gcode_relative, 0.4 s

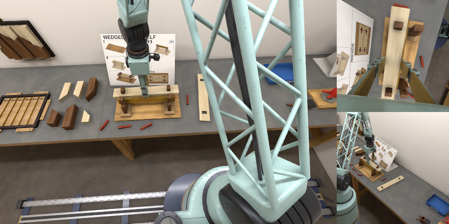R 587 292 126, 0 0 -100, -100 1 0, 57. Base. Camera 47 205 780, 51 -4 -86, -7 -100 0

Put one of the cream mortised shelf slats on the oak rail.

G91 G1 X0.0 Y-0.5 Z-3.9 A0.0 B0.0 C0.0 S46.7
